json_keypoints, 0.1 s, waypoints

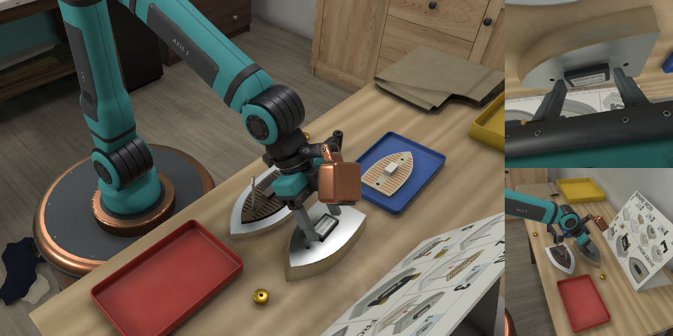R 722 68 53, 54 6 -84, -11 99 0, 68. Camera 1005 -390 668, -53 51 -68, 70 71 -1
{"arm": {"points": [656.9, 60.4, 153.8, 726.7, 23.6, 53.2, 716.6, 111.4, 53.0]}}

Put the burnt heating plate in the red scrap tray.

{"arm": {"points": [650.4, 60.0, 175.9, 720.7, 23.6, 75.4, 710.4, 111.3, 75.3]}}
